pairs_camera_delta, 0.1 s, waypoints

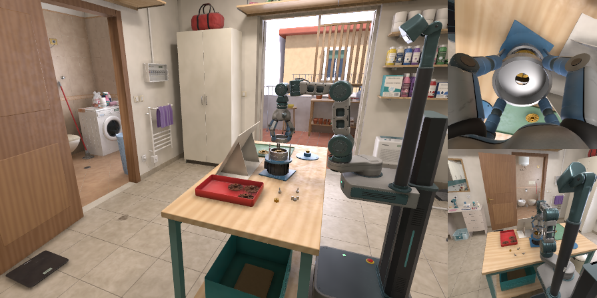R 324 -74 1426, 2 95 30, -65 -22 73, 96, tips 0 -57 157, 57 0 157, 0 57 157, -58 0 157. Base. Camera 585, -1 -96 -29

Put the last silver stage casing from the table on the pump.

position x=-4 y=+6 z=+0 rotation rx=-0.4 ry=-0.4 rz=+0.3 grip=-14 thumb thumb_x=+0 thumb_y=+22 thumb_z=-4 index index_x=-36 index_y=+1 index_z=-9 middle middle_x=+0 middle_y=-36 middle_z=-9 ring ring_x=+36 ring_y=+1 ring_z=-8 | base forward=+0 left=+0 turn_left=+0.0
